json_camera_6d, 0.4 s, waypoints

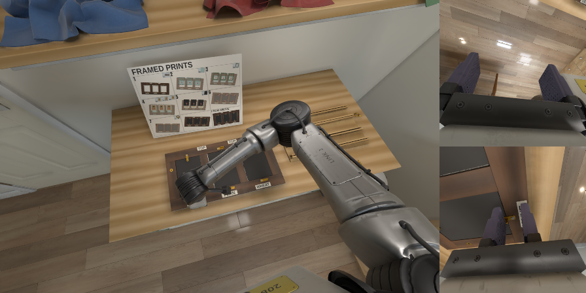R -78 183 630, 0 41 91, 23 89 -40, 26. L -377 219 165, 0 41 91, 94 -31 14, 94. Base. Head -20 66. Camera 1522, 0 -41 -91
{"right": {"position": [-0.078, 0.183, 0.630], "rotation": [0.973, -0.209, 0.096, 0.230, 0.889, -0.395], "gripper": 0.026}, "left": {"position": [-0.377, 0.219, 0.165], "rotation": [-0.342, -0.858, 0.383, 0.940, -0.312, 0.139], "gripper": 0.094}, "base": [0.000, 0.000, 0.000], "head": [-0.348, 1.151]}

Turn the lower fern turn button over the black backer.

{"right": {"position": [0.019, 0.178, 0.630], "rotation": [0.973, -0.209, 0.095, 0.230, 0.889, -0.396], "gripper": 0.026}, "left": {"position": [-0.377, 0.219, 0.166], "rotation": [-0.342, -0.858, 0.383, 0.940, -0.312, 0.139], "gripper": 0.094}, "base": [0.000, 0.000, 0.000], "head": [-0.348, 1.151]}
